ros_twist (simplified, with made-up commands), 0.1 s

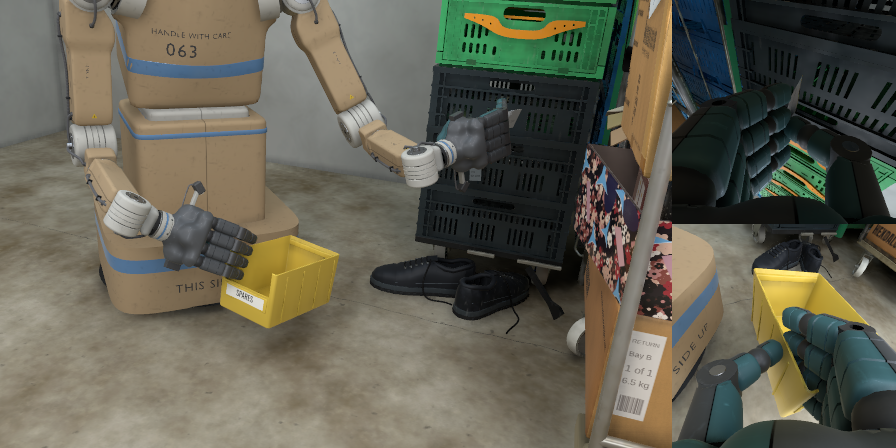R 430 4 234, -7 87 -49, 95 20 22, 0, tips 0 -14 179, 43 9 183, 14 9 183, -14 9 183, -43 8 183. L 510 614 521, -23 94 27, -97 -21 -8, 0, tips 0 13 178, 43 -2 182, 14 -2 182, -14 -2 182, -43 -2 182. Camera 1664 -363 828, -83 41 -37, 42 91 5

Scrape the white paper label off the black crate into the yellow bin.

right_twist: {linear: {x: 0.000, y: 0.000, z: 0.000}, angular: {x: 0.00, y: 0.00, z: 0.00}}
right_gripper: {position: 0.000}
right_thumb: {thumb_x: 0.000, thumb_y: 0.000, thumb_z: 0.000}
right_index: {index_x: 0.000, index_y: 0.000, index_z: 0.000}
right_middle: {middle_x: 0.000, middle_y: 0.000, middle_z: 0.000}
right_ring: {ring_x: 0.000, ring_y: 0.000, ring_z: 0.000}
right_little: {little_x: 0.000, little_y: 0.000, little_z: 0.000}
left_twist: {linear: {x: 0.015, y: -0.007, z: 0.008}, angular: {x: 0.00, y: 0.00, z: 0.00}}
left_gripper: {position: 0.000}
left_thumb: {thumb_x: 0.000, thumb_y: 0.000, thumb_z: 0.000}
left_index: {index_x: 0.000, index_y: 0.000, index_z: 0.000}
left_middle: {middle_x: 0.000, middle_y: 0.000, middle_z: 0.000}
left_ring: {ring_x: 0.000, ring_y: 0.000, ring_z: 0.000}
left_little: {little_x: 0.000, little_y: 0.000, little_z: 0.000}
